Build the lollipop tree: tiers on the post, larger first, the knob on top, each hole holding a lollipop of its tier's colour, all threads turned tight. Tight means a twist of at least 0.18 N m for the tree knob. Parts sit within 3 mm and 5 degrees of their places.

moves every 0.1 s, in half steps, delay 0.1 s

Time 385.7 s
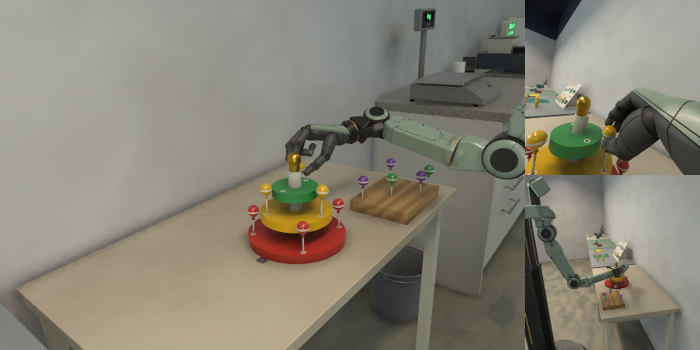C520 R517596522446567450419443512021t519536648i531576651m508575649r487551567e637586497

R497514501
R497514501
R497510501
R499508502t500510498
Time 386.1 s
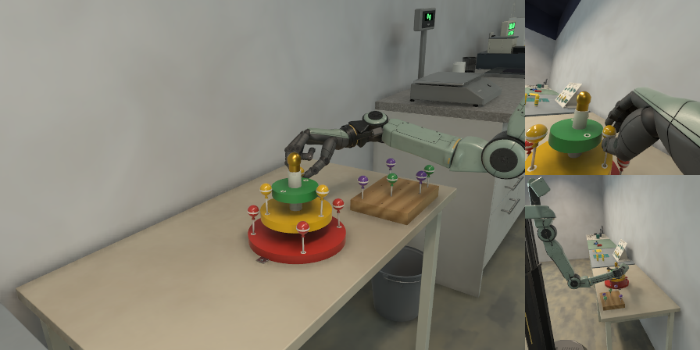C520 R516598522446567450419443512021t520536648i531576651m508575649r487551567e637586497

R500504500
hold
hold
Rt500507498i499494498m500498500
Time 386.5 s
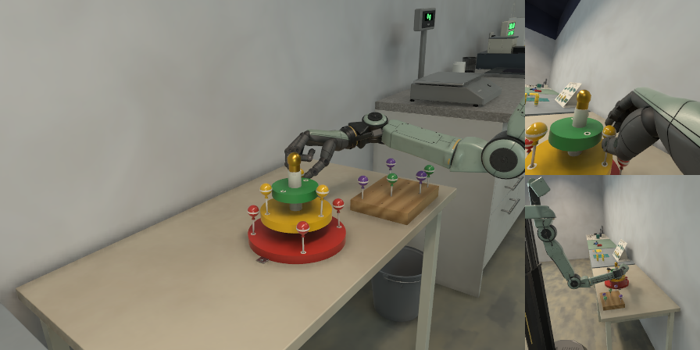C520 R516599522446567450419443512021t519536649i531576651m508575649r487551568e637586497

Rt500502500i500498500m500499500
Rt500499500i500501500m500501500
hold
Rt500499500i500501500
